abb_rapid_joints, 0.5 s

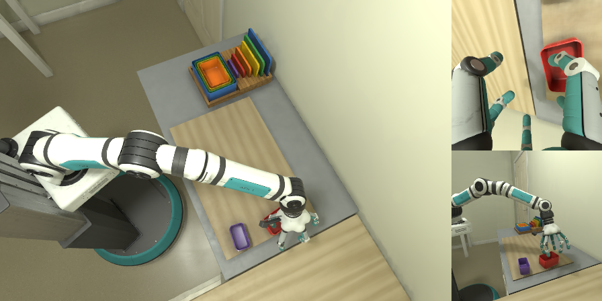R joints 54 60 54 -22 51 -50, 456 -677 131, -8 -40 -91, 99 10 -13, 131, tips 0 -74 147, 66 -22 147, 41 57 147, -45 61 147, -30 -10 147. Torso joints 733. Base. Camera 227 -546 1104, 26 23 -94, 71 -71 2
MoveAbsJ [54.3,59.9,54.3,-22.3,51.1,-49.5], vmax, fine, tool0;
g_MoveTo 130.5;
Set_thumb [0.0,-74.1,146.9];
Set_index [66.0,-21.6,146.8];
Set_middle [41.0,56.5,146.6];
Set_ring [-44.7,61.4,147.0];
Set_little [-30.5,-9.8,147.4];
Set_torso [732.7];
Set_base [0.0,0.0,0.0];

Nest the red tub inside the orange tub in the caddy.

MoveAbsJ [54.3,63.0,54.0,-23.1,48.3,-48.5], vmax, fine, tool0;
g_MoveTo 130.0;
Set_thumb [0.0,-73.8,146.9];
Set_index [66.4,-21.8,146.8];
Set_middle [40.4,56.0,146.6];
Set_ring [-44.8,61.7,147.0];
Set_little [-29.8,-9.7,147.1];
Set_base [0.1,-0.1,0.0];
